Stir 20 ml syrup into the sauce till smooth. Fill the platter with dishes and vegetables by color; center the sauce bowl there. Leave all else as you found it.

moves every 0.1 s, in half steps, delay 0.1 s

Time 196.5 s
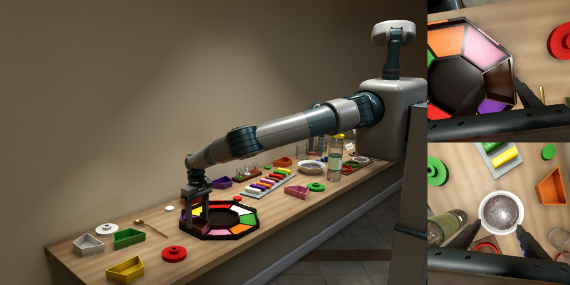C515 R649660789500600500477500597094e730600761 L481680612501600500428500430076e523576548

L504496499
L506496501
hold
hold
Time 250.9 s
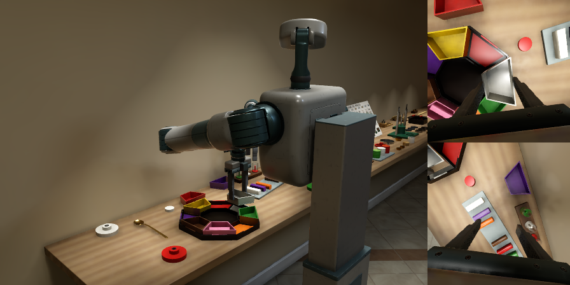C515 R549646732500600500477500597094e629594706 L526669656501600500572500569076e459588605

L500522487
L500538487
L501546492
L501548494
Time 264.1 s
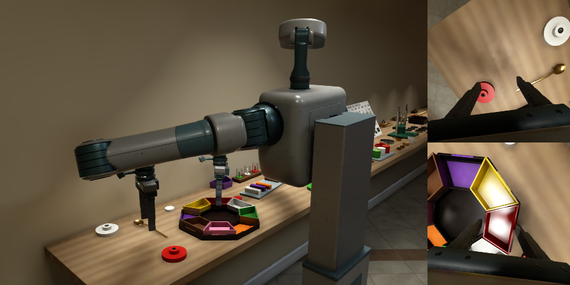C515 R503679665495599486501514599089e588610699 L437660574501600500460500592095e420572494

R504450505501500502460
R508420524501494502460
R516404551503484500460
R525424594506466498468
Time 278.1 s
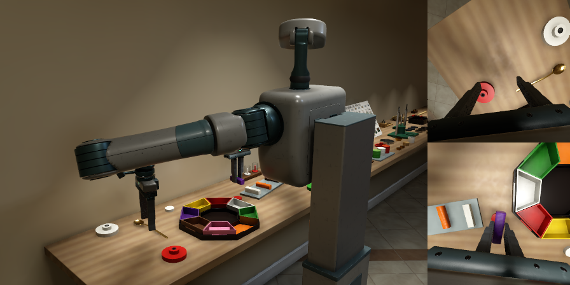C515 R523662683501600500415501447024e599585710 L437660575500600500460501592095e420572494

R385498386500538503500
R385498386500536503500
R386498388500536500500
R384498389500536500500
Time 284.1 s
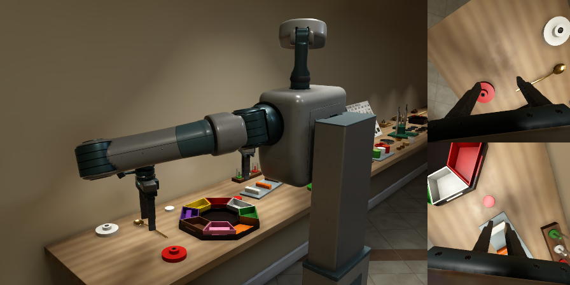C515 R544665709500600500490500600031e631589707 L437660575501600500460500592095e420572494

R620502620500568500500
R619502618500566500500
R616502615500564500500
R609502608502560499500
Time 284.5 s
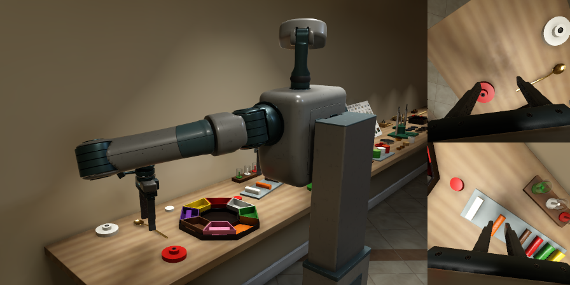C515 R561665727500600499525501597031e643585705 L437660575501600500460500592095e420572494

R590500587502550499500
R566500565503538500500
R540498537502522499500
hold
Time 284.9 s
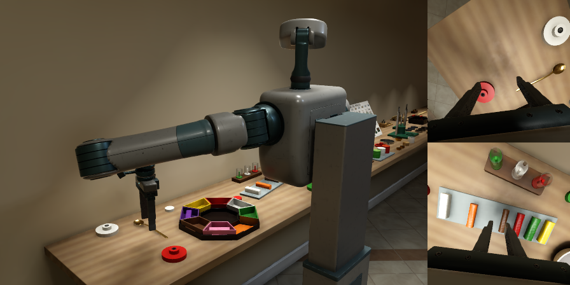C515 R578666744500600499555501583031e651582702 L437660575500600500460501592095e420572494

hold
hold
hold
hold
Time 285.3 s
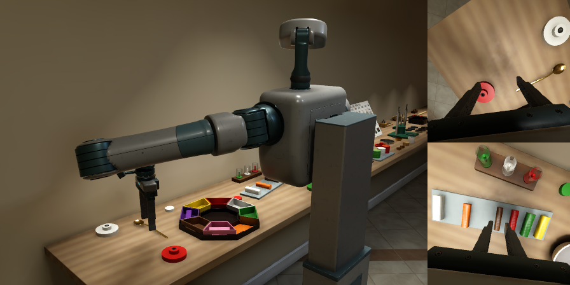C515 R580666745500600499557500582031e651582702 L437660575500600500460501592095e420572494

hold
R499500496
hold
hold
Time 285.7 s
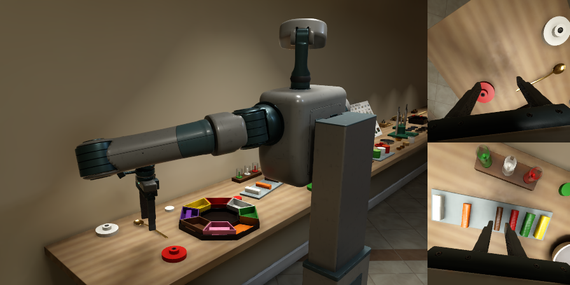C515 R579666745501600500557500582031e651582702 L437660575500600500460501592095e420572494

hold
hold
R500516500501502502500
R500538500
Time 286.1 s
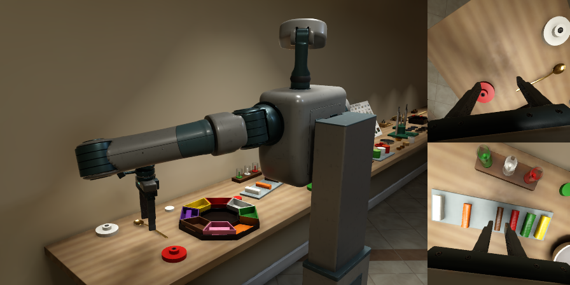C515 R579666745501600500557500582031e651582702 L437660575500600500460501592095e420572494

R501564502
R501576502
R502574499
R502560499
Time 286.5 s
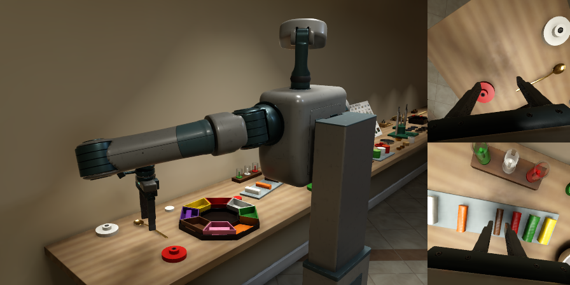C515 R579677745500600500558500582031e649587702 L437660575500600500460501592095e420572494

R502536499
R500516497
hold
R502498496500502500488
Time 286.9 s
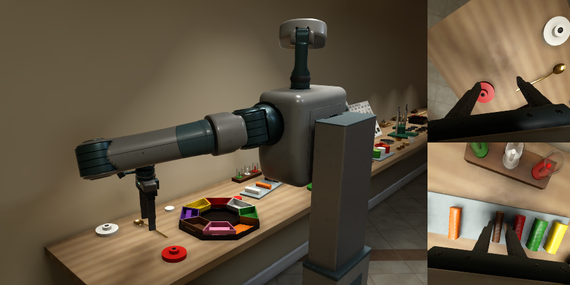C515 R579683745500600500558500582031e648589702 L437660575500600500460501592095e420572494

R502498499
hold
R502498499500500500497
hold
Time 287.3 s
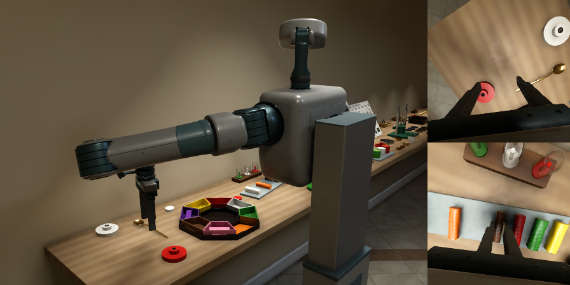C515 R579683745500600500558500581020e648589702 L437660575500600500460501592095e420572494

hold
hold
hold
R500472497
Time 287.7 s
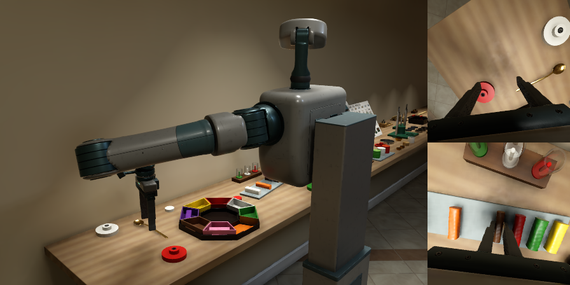C515 R580683745500600500558500581020e648589702 L437660575500600500460501592095e420572494

R499444496e505474506
R490404487
R480382473500494500500
R460398443500470500500
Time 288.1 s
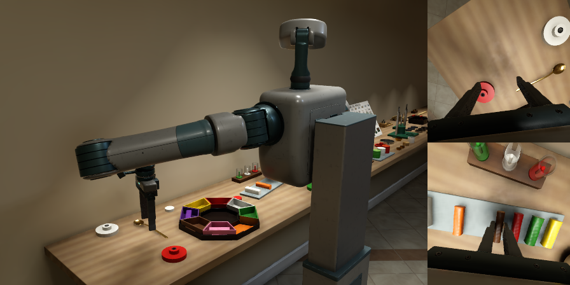C515 R579673744500600500558500581020e651583702 L437660575500600500460501592095e420572494

R438432414500440500500
R419468386499420498500
R406486371499414498500
R400494363499412498500
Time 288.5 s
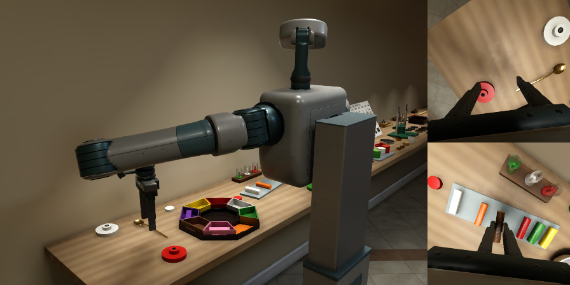C515 R568662730500600500528500596020e647583704 L437660575500600500460501592095e420572494

R398498361498412501500e422528519
R400498360498412501500e412528519
R400498360498414501500
R400498360498414501500
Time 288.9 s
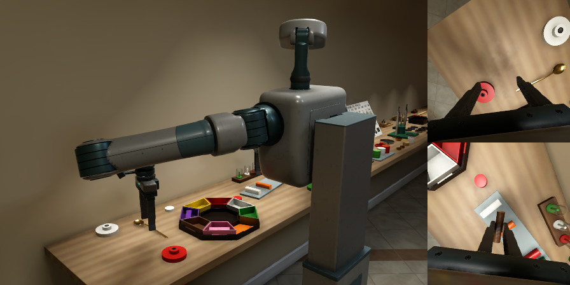C515 R551662707500600500477500597020e633588707 L437660575500600500460501592095e420572494

R399498358498412501500
R400498360500412500500
R400498360500412500500
R400498360499414498500
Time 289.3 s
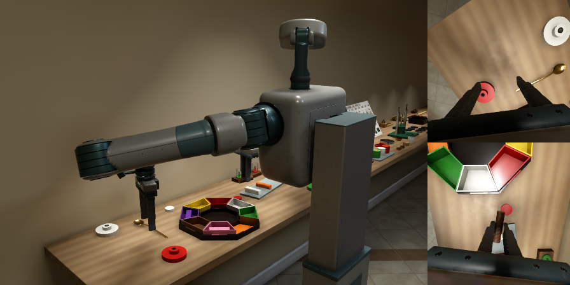C515 R534662684500600501432500574020e612594708 L437660575500600500460501592095e420572494

R400498360497414500500
R400498360498414501500e338514471
R401498362498412501500
R401498362498412501500
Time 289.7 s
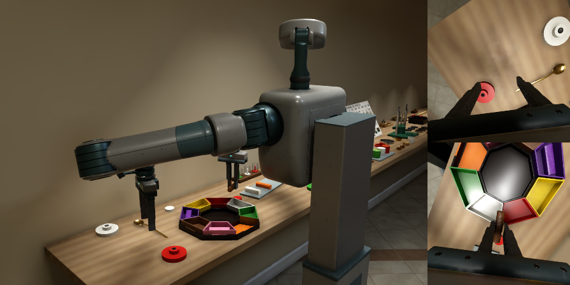C515 R516662661501600500405500531020e585597704 L437660575500600500460501592095e420572494

R401498362498412501500
R401498362498414501500
R401498362498414501500
R401498362500414500500
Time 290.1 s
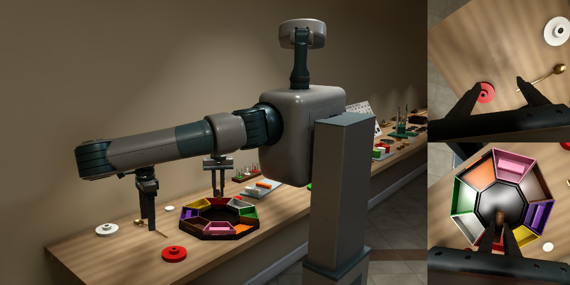C515 R499662638501600500402501481020e558597693 L436660574501600500460501592095e420572494

R405500366500416503500
R420516383500426503500
R437534410500442503500
R462550443498464501500
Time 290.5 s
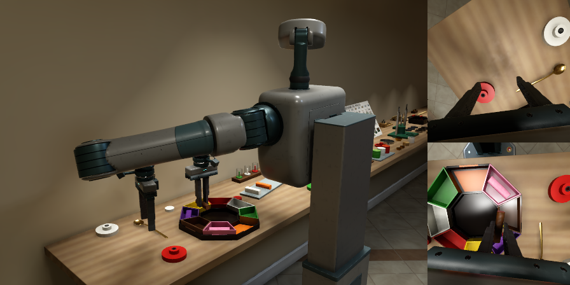C515 R483664616501600500421501438020e538596678 L436660574501600500460501592095e420572494

R484556472
R496540491
R502522499
hold
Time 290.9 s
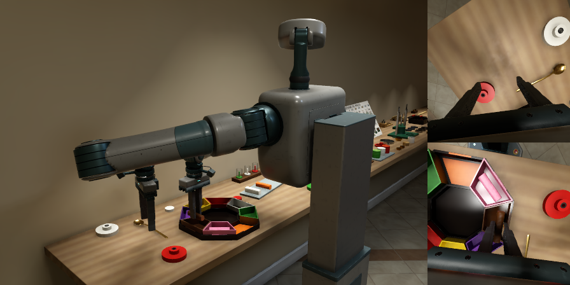C515 R479672611501600500429500430020e536599674 L437660575501600500460501592095e420572494

hold
hold
hold
hold
